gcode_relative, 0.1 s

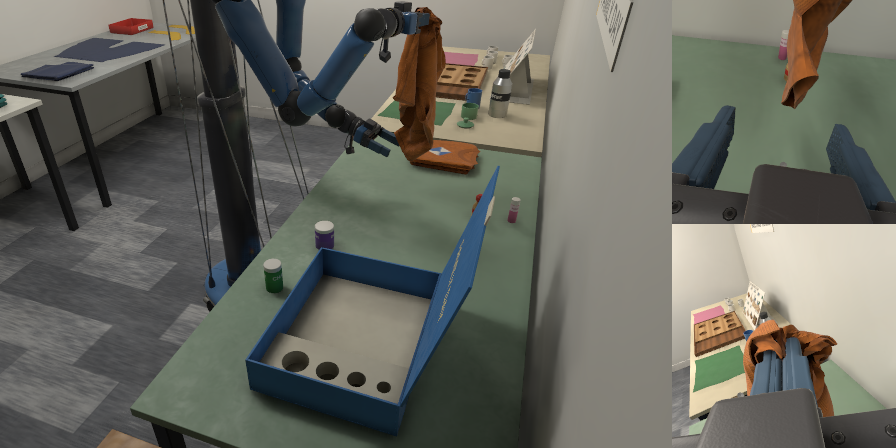R 563 -24 589, 38 92 -9, 92 -38 0, 6. L 477 60 165, 94 -15 -30, -16 -99 -1, 82. Base. Camera 855 -1454 881, -30 78 -55, 94 35 -1

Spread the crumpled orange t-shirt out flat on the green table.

T1 G91 G1 X0.9 Y0.4 Z-0.2 A0.0 B0.0 C0.0 S0.0
T2 G91 G1 X0.9 Y-3.9 Z-0.8 A-0.2 B-1.3 C0.2 S82.0
